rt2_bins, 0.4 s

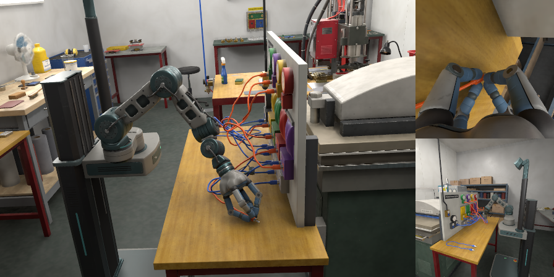R 557 -380 829, 47 -55 -69, -22 -83 51, 10, tips 0 -19 155, 10 0 151, 0 9 151, -20 0 156. Base. Camera 522 -1462 1522, -8 93 -36, 100 6 -7

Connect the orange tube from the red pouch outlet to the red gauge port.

0 87 126 171 128 128 153 255 128 125 130 131 128 131 128 131 131 124 127 131 128 128 128
